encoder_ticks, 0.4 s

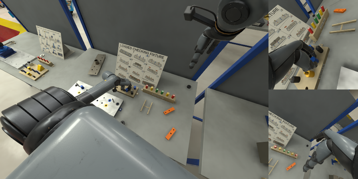R joints 92 50 -57 104 -110 95 -110, 505 12 487, 0 0 -100, 100 0 0, 96, tips 17 -13 122, 29 106 123, 6 107 125, -18 107 121. L joints -17 40 -6 110 51 -52 -25, 443 340 52, 0 0 -100, -85 52 0, 14, tips 16 -32 123, 25 -63 125, 6 -63 125, -13 -40 63. Torso joints 837. Base. Camera 109 39 729, 46 31 -83, 56 -83 0
3099,2613,1399,3230,795,3131,801,96,17,-13,122,29,106,123,6,107,125,-18,107,121,1859,2498,1981,3299,2627,1459,1763,14,16,-32,123,25,-63,125,6,-63,125,-13,-40,63,837,0,0,2048

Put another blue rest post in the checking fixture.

3100,2612,1399,3231,795,3132,803,96,17,-13,122,29,106,124,6,107,125,-18,107,121,1767,2539,2080,3398,2697,1419,1748,1,18,-45,119,24,-55,123,6,-56,122,-13,-40,59,837,0,0,2048
